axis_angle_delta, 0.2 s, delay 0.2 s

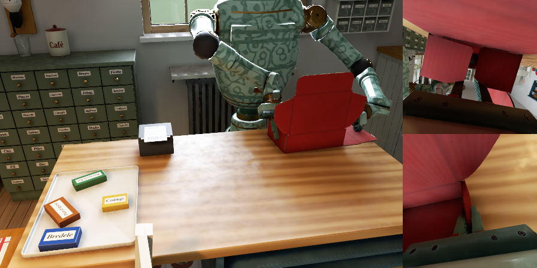R 483 -34 42, 64 2 -77, 6 -100 3, 9. L 458 163 70, 4 -98 -21, 100 4 1, 24. Base. Camera 1484 -468 593, -88 13 -45, 16 99 -2

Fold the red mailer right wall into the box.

right position: 0.2 -0.2 -0.1; rotation: -0.79 -0.26 -0.55 1.5; gripper: 0.0
left position: 0.0 0.0 -0.6; rotation: -0.04 1.00 -0.04 0.6; gripper: 2.5
base: 0.0 0.0 0.0
